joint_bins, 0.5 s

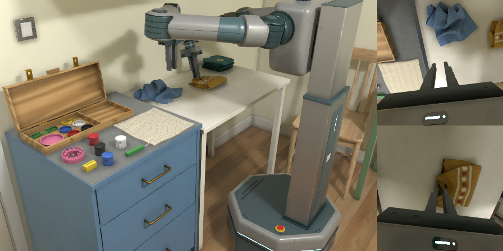R joints 80 11 -98 53 -79 90 -46, 672 -87 797, -32 0 -95, -95 4 32, 16. L joints 100 54 -98 117 94 -87 62, 538 288 972, 0 0 -100, 0 -100 0, 26. Torso joints 690. Base. Camera -596 1575 1548, 55 -69 -46, -78 -63 1

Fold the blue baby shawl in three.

133 134 127 142 117 113 136 37 128 128 128 128 128 128 128 51 128 128 128 128
